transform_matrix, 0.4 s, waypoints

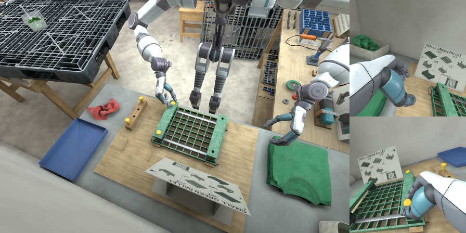R 469 -144 900, 18 72 -67, 96 -26 -2, 14, tips 21 32 153, 23 79 154, 9 54 86. L 544 414 992, 32 -63 -71, -89 -46 1, 60, tips 21 -18 153, 30 -98 155, 6 -99 155. Base. Camera 1027 136 1726, -48 -23 -85, -37 93 -5
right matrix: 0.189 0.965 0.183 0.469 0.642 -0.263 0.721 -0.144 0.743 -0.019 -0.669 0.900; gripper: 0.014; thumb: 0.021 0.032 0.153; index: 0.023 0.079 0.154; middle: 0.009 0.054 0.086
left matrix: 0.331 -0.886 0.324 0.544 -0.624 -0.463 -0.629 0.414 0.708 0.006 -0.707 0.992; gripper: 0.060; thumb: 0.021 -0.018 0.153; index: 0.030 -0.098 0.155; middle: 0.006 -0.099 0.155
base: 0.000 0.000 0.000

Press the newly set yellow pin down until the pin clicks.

right matrix: 0.191 0.964 0.183 0.469 0.641 -0.264 0.720 -0.144 0.743 -0.020 -0.669 0.903; gripper: 0.000; thumb: 0.022 0.041 0.151; index: 0.024 0.073 0.153; middle: 0.009 0.054 0.080
left matrix: 0.332 -0.886 0.324 0.544 -0.624 -0.463 -0.629 0.414 0.707 0.007 -0.707 0.992; gripper: 0.061; thumb: 0.021 -0.017 0.153; index: 0.030 -0.097 0.155
